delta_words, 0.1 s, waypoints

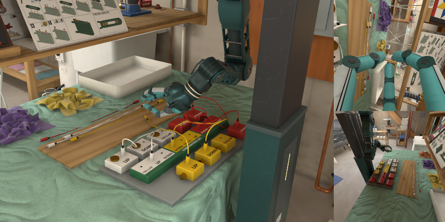R -55 495 1165, -86 29 43, -5 -87 49, 15, tips 0 -16 152, 14 8 152, -14 8 152. Base. Camera 1549, 1 42 91, 100 -2 0

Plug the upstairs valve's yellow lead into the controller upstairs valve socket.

R left 3 up 15 away 40 tipaway 24 ccw 11 tipleft 2 open 1t500500500i500501500m500500500 B499500500
